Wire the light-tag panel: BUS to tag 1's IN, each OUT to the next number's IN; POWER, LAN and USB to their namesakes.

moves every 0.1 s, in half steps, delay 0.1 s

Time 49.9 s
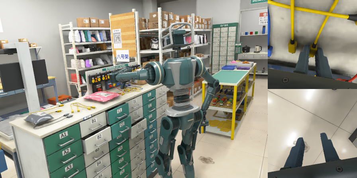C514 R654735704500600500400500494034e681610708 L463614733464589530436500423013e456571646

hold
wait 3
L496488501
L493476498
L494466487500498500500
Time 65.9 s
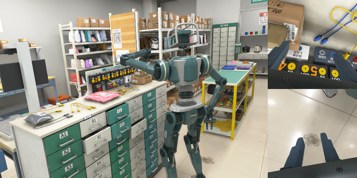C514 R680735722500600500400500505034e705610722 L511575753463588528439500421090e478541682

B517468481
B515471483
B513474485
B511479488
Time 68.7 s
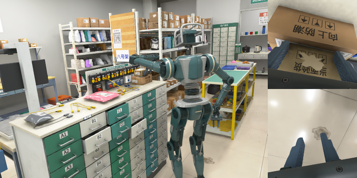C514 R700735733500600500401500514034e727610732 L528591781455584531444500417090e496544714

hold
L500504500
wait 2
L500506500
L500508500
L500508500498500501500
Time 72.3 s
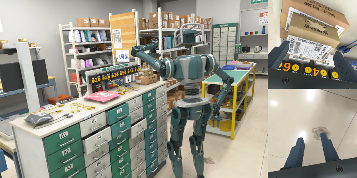C514 R700735733500600500401500514034e727610732 L533568780475595517443500418090e503526710

L426520564474504466500
L433516559478502471500
L439514553484502478500
L449512544489502485500
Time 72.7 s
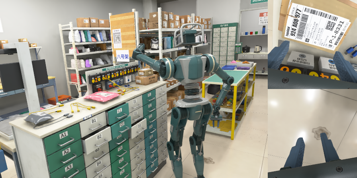C514 R700735733500600500401500514034e727610732 L516571793501600500441500419090e504534719

L462510533493500492500
L478506522497500497500
L491502511
hold
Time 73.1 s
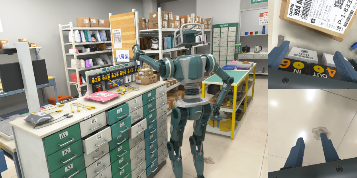C514 R700735733500600500401500514034e727610732 L509573799508600495441501419090e512538729

hold
L502522499
L501546497498500501500
L499568498
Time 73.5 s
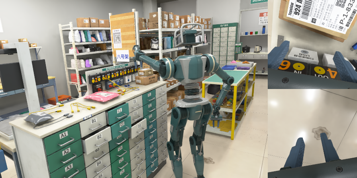C514 R700735733500600500401500514034e727610732 L509576799507600495441500420090e512538729

L500580500e477528488
L500586500e480528490
L501582497
L506564494
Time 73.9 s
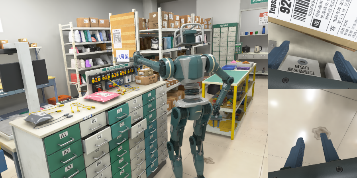C514 R700735733500600500401500514034e727610732 L509594799507600494441499419090e507545728

L511542490
L522522483499500498500
L534512474499500496500
L540506473496498493500
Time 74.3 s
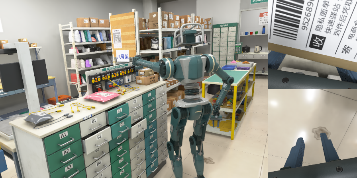C514 R700735733500600500401500514034e727610732 L512602797507600494440500420090e504549725

L539502471494498494500
L539502471494498494500
L539502471496498493500
L539502471
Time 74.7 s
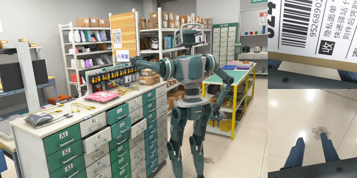C514 R700735733500600500401500514034e727610732 L521603790512599491442499419090e501550722

L538502473499500496500e491492486
L538502473
L537504471
L537504471
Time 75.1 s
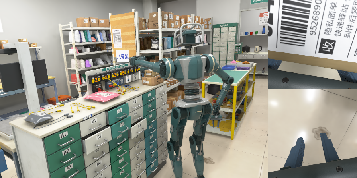C514 R700735733500600500401500514034e727610732 L529604785514599490442500419090e498549719

L536502474
L534504474
L525502479
L505492496
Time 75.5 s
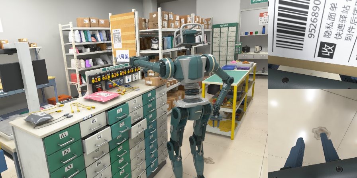C514 R700735733500600500401500514034e727610732 L536605779514599490442500419090e497549716

L487478511
L483452514
L490428507
L497418503e511462501
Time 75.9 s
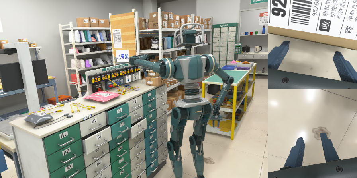C514 R700735733500600500401500514034e727610732 L534597780514598490442500419090e497547716

L499418503e514460504
L497420505e516464505
L497424503
L496440501
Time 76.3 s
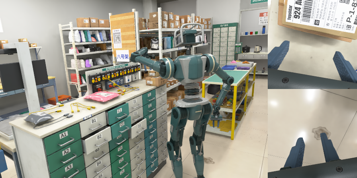C514 R700735733500600500401500514034e727610732 L534579781514598490442500419090e500539717

L498460501
L499480503
L501494502
L500500500
